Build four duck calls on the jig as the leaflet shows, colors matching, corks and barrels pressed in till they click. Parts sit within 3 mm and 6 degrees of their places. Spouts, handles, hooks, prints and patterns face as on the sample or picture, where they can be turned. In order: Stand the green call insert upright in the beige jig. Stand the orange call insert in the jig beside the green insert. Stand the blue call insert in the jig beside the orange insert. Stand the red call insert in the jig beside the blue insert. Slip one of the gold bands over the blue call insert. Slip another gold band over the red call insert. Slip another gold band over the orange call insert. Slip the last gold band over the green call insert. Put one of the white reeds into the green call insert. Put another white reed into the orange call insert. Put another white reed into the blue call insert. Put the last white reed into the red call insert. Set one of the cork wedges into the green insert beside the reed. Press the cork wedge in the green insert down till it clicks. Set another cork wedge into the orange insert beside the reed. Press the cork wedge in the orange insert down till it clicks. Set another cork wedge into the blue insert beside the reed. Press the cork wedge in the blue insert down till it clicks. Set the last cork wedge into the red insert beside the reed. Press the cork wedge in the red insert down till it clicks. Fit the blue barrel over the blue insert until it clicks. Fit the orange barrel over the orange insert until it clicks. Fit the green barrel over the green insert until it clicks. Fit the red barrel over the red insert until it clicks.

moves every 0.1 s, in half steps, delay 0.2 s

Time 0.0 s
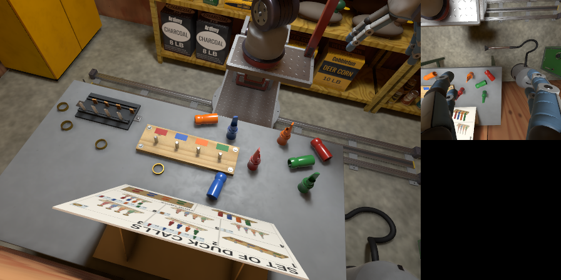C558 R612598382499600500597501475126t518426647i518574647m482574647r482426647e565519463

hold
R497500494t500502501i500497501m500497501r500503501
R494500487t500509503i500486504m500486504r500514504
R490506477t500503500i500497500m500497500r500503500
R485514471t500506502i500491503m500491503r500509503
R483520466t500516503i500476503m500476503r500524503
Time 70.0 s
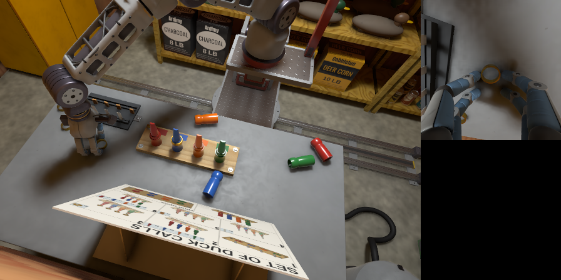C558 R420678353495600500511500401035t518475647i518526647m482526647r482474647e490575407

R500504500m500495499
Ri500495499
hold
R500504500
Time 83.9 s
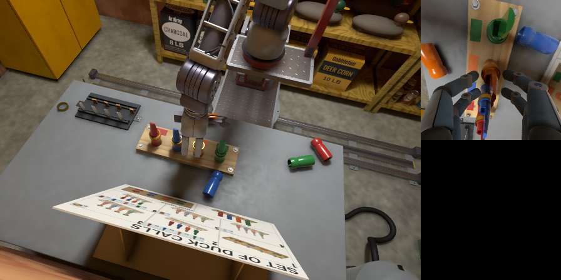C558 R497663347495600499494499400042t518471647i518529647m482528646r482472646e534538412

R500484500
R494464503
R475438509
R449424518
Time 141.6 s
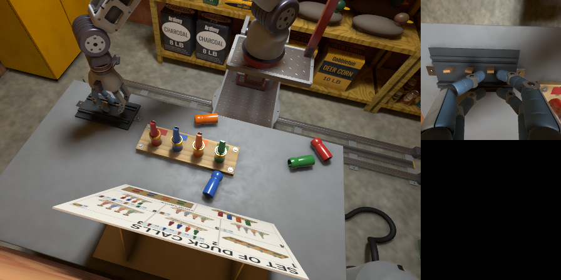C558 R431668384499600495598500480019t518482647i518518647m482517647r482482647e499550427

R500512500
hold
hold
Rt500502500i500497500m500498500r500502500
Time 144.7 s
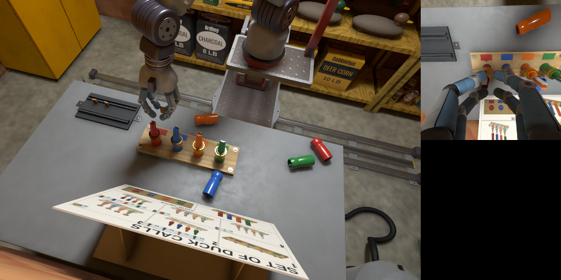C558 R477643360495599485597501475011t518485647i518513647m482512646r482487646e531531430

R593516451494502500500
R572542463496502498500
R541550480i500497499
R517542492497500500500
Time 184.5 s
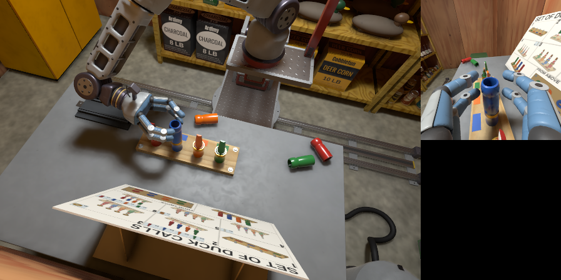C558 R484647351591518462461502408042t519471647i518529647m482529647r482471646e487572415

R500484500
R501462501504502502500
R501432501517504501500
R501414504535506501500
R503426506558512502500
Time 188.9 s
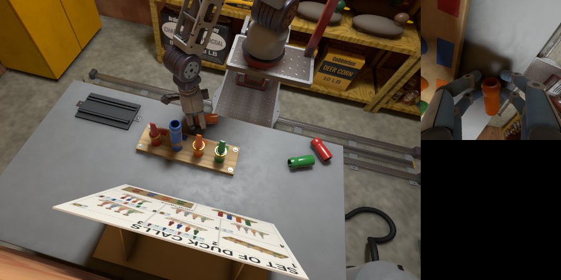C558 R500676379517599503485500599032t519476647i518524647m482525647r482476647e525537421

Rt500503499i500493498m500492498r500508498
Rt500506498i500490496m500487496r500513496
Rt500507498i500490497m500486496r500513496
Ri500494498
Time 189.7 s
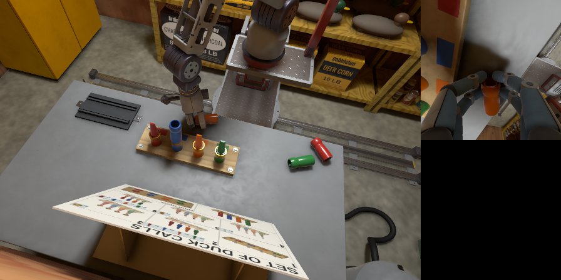C558 R500676379517599503485500599008t519486644i518510643m482522647r482477647e525537421

R500430497500488500500
R502406496499476501500
R502390490498450504500
R502392485498426504500
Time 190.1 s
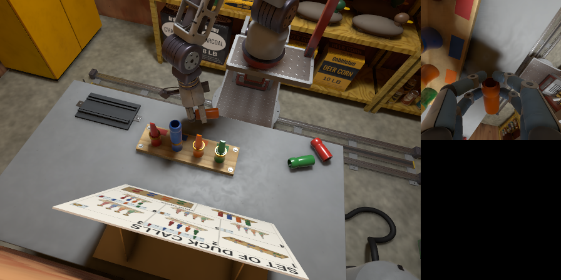C558 R500666379517599503480500598008t519486644i518510643m482522647r482477647e529534424

R502414482500410503500
R502436482501402501500
R503458479504398502500
R503470479504398499500
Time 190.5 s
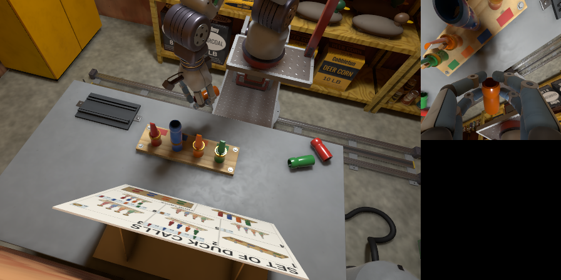C558 R500645376510599510431500573008t519486644i518510643m482522647r482477647e538528432

R503480479507398496500
R503486479509398495500
R504490478513400494500
R501490477515400492500
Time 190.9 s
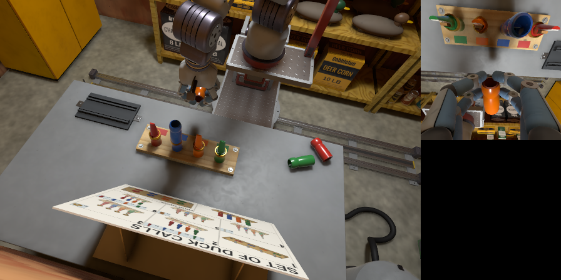C558 R500639372501598518400500506008t519486644i518510643m482522647r482477647e542527430

R501492477517400492500
R503492479520400493500
R504492478523400493500
R504492480527402492500
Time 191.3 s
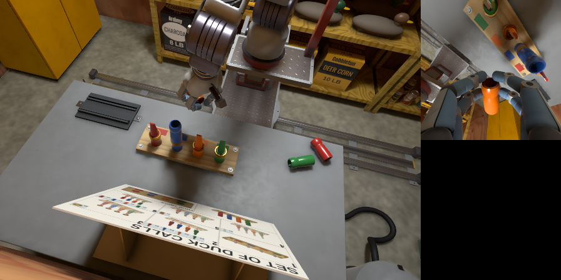C558 R500637367490596526422509438008t519486644i518510643m482522647r482477647e543529426

R505494479532404490500
R504492478536404492500
R504492478539406492500
R505492479544408493500
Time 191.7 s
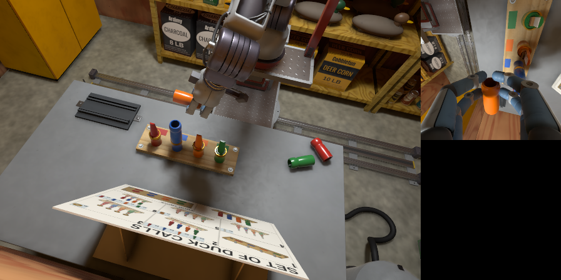C558 R501635363475591533483529406008t519486644i518510643m482522647r482477647e546531420

R505494479550412493500
R505494479556414493500
R505494479560418492500
R505494479564420494500
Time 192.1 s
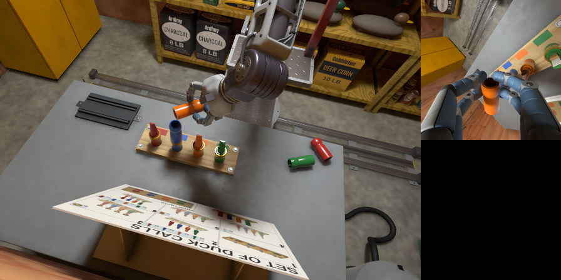C558 R501633358455580539543558430008t519486644i518510643m482522647r482477647e549533414

R505496479570426494500
R505496479573430494500
R504496480578436495500
R504496480583440493500
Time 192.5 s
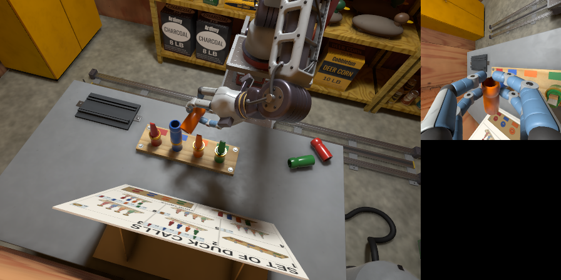C558 R501632354436563543569572497008t519486644i518510643m482522647r482477647e553538406

R505498479588448494500
R505498482590454492500
R502502482588462494500
R502502485583470493500
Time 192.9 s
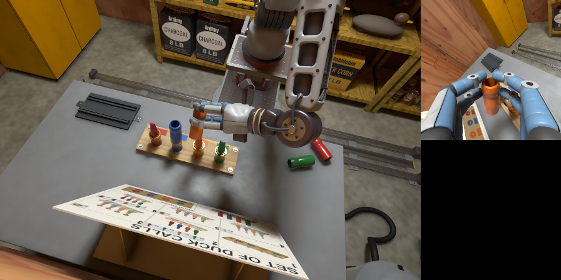C558 R502630350420539545559549564008t519486644i518510643m482522647r482477647e558544397

R502508487563480495500
R502508493538488498500
R500506497518494500500
hold
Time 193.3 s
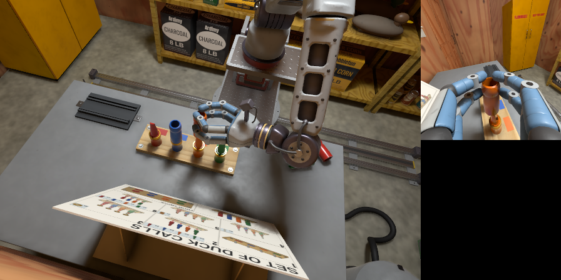C558 R502631347412520544546505589008t519486644i518510643m482522647r482477647e560552389

hold
hold
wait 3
R500514500
R499528499
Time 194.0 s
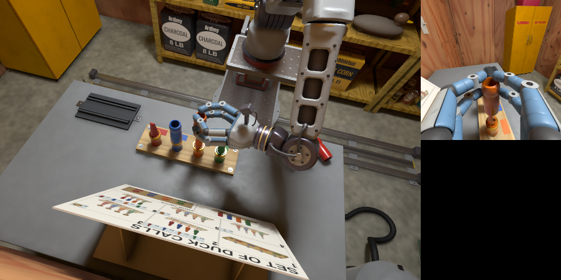C558 R502631347412518543544500590008t519486644i518510643m482522647r482477647e560553388

R499538499
R500538500
R500536500
R500530500
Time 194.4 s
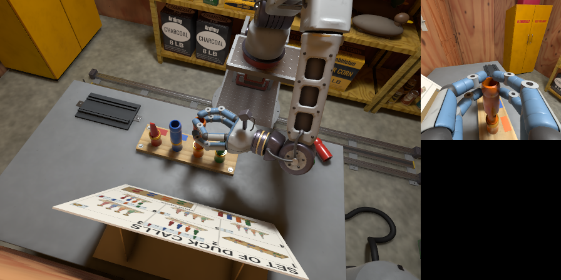C558 R502637347412518543544500590008t519486644i518510643m482522647r482477647e560556385

R500524500
R500520500
R500512500
hold
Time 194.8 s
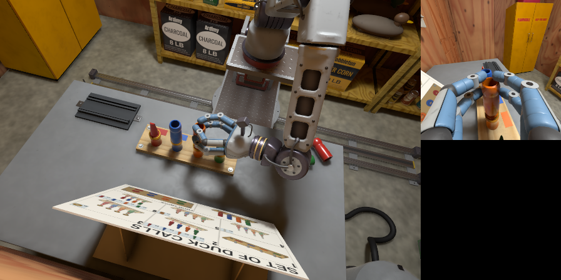C558 R502643347412518543544500590008t519486644i518510643m482522647r482477647e560560382

hold
R500504500t500498501i500502501m500490497r500510497
Rt500499500i500501500m500488496r500512496
R500506500i500500499r500513496
R500508500
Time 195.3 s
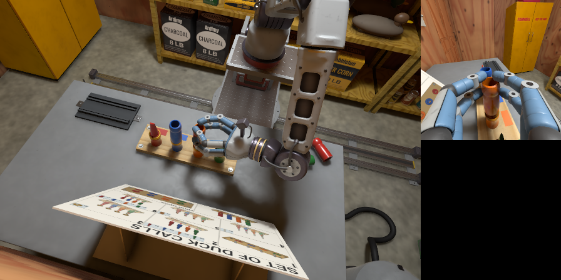C558 R502644347412518543544500590010t519485644i518511643m482523647r482477647e560560381

R500512500i500499500
R500516500m500488496
R500522500
R500526500
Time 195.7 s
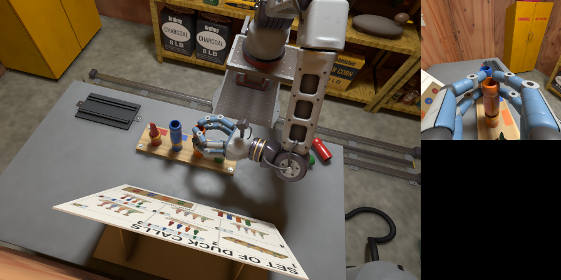C558 R502645347412518543544501590009t519485644i518510642m482522646r482477647e560561381

R499532499
R499534499
R500528500
hold
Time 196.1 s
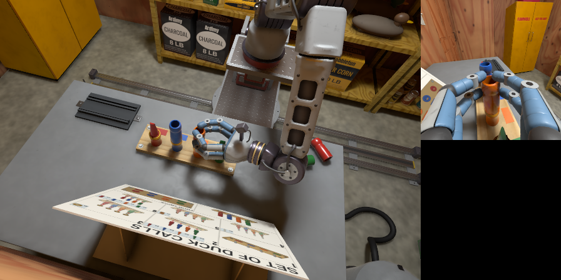C558 R502648347412517544544501590009t519485644i518510642m482523646r482478646e560563379

R500520500
R500510500
R500502500500494497500
R500496500500490497500i500501500r500512496
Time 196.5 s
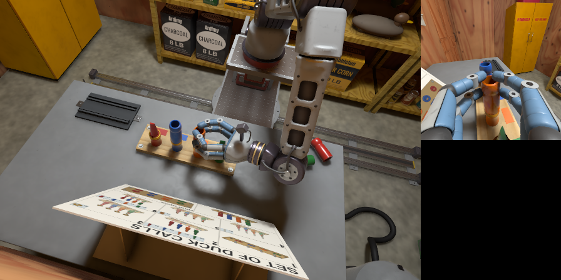C558 R502648347411516543544501590009t519485644i518510643m482522646r482478646e560564379

R501494501499492499500t500497501i500505502m500492498r500508498
Rt500491502i500512503m500500499r500500499
Rt500488502i500516503m500505500r500495500
Rt500490501i500514502m500505500r500495500
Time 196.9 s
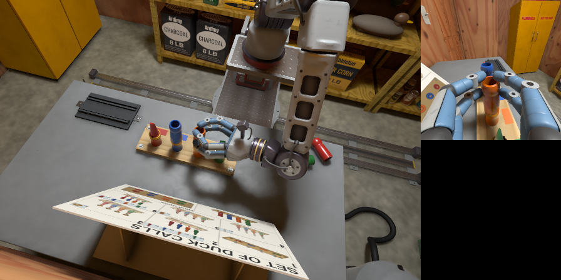C558 R502647347410517539540500592013t519484644i518512644m482523646r482477646e561561381

Rt500495501m500505501r500495501
Ri500504501m500502501r500498501
Rm500501500r500499500
hold
